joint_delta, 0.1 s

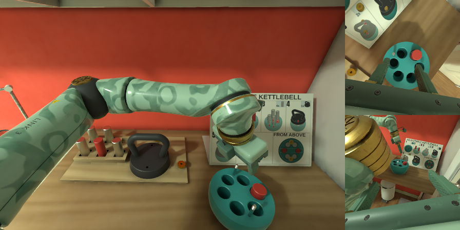R joints -42 -2 112 138 -62 121 -114, 107 -346 282, 80 57 -19, 59 -72 35, 110. L joints 110 18 -88 104 -126 89 21, 509 -37 195, 32 -30 -90, -67 -74 1, 56. Torso joints 243. Base. Head 22 31. Camera 191 34 500, 79 32 -52, 37 -93 0

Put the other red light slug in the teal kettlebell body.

R500500501501501500501500 L510581492571476531565500
